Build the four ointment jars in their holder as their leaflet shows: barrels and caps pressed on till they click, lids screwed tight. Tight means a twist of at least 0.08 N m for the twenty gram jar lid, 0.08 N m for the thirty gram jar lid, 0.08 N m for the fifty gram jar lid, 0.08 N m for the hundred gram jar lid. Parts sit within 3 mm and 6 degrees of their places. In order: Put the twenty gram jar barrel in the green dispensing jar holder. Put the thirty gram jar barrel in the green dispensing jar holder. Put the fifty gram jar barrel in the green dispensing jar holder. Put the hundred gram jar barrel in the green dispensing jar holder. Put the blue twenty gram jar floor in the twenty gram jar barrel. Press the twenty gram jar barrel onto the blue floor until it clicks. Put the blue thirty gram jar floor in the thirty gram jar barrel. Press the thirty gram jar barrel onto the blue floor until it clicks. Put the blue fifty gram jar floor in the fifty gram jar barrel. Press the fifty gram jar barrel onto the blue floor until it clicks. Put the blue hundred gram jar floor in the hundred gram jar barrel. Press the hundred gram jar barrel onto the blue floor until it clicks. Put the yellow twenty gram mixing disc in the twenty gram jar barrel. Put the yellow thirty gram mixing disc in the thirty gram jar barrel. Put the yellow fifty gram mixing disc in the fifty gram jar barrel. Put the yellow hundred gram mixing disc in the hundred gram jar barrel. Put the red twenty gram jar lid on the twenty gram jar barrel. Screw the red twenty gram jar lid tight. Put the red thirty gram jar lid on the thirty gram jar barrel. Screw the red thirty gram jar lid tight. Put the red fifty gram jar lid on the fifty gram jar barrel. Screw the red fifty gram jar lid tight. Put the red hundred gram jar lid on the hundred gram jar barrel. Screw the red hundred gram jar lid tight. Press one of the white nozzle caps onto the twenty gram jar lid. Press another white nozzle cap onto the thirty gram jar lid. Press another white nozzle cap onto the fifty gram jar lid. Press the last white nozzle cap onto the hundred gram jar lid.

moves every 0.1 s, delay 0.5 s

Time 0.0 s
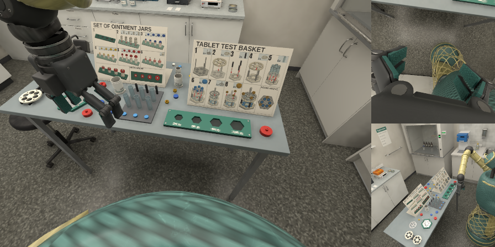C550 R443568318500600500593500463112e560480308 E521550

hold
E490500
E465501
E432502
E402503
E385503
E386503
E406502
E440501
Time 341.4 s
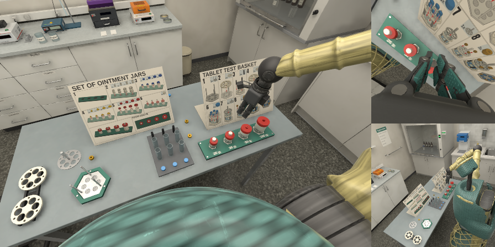C551 R568640377489599511571500570013e643503313 E480551

Re488491505
R500501500e487491505
Re491494504
hold
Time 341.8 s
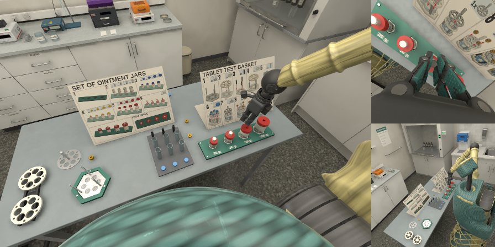C551 R570645376490599511572500569013e634496318 E480551

R499499500
hold
hold
hold
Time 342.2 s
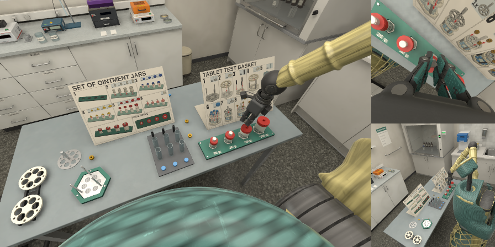C551 R570646376490599511572500569013e629493320 E480551

hold
R499499499
hold
hold
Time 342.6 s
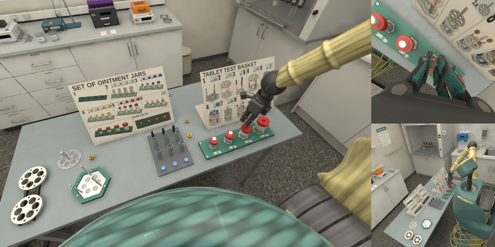C551 R570646376490599511572500569013e629493320 E480551

R499500499
R500501499499500500500
R501502498498500499500
R502502497497500497500
R503502496496500495500
R503503495496500495500
R503503496496500496500
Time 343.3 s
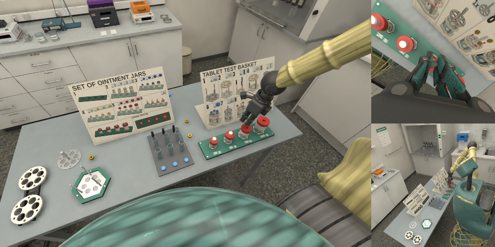C551 R570646376490599510572500569013e629493320 E480551

R503503497497500497500
R503504497498500497500
R501503499
R499503499
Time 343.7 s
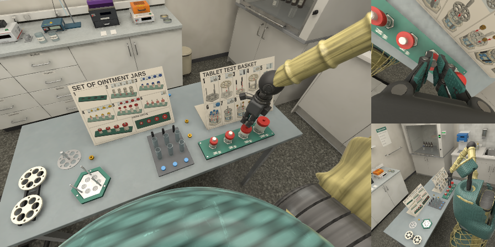C551 R572647374496600505572500569013e626492323 E480551

R499506499
R499509499
R499511499
R499510499
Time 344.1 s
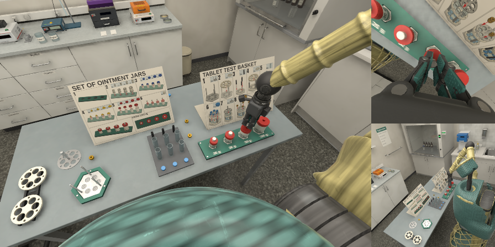C551 R573649373500600502572499569013e623492326 E480551

hold
R500506499
hold
hold
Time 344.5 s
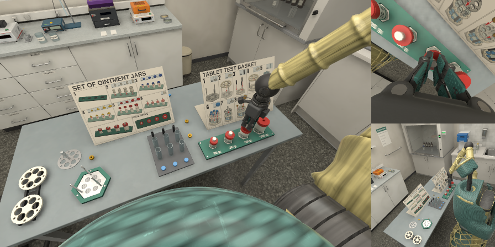C551 R572652373499600502572499569013e622493329 E480551

R500502499
R500498499e504501497
hold
hold
